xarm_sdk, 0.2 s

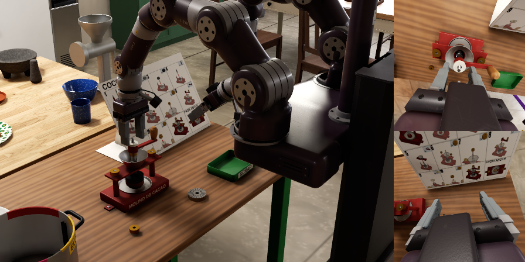R 509 -163 1039, 71 4 -70, 5 -100 -1, 94. L 528 135 1057, -1 1 -100, -1 -100 -1, 48. Base. Camera -499 1088 1786, 57 -69 -45, -77 -64 0
right.set_servo_cartesian([508.6, -163.1, 1039.5, -179.6, -45.3, 2.5])
right.set_gripper_position(850)
left.set_servo_cartesian([527.6, 134.7, 1056.6, -179.7, 0.4, -0.8])
left.set_gripper_position(438)
base.move(0.0, 0.0, 0.0)

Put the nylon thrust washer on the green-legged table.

right.set_servo_cartesian([508.2, -163.3, 1039.5, -179.5, -45.3, 2.5])
left.set_servo_cartesian([527.6, 135.2, 1044.2, -179.8, 0.1, -0.8])
base.move(0.2, 0.2, 0.0)
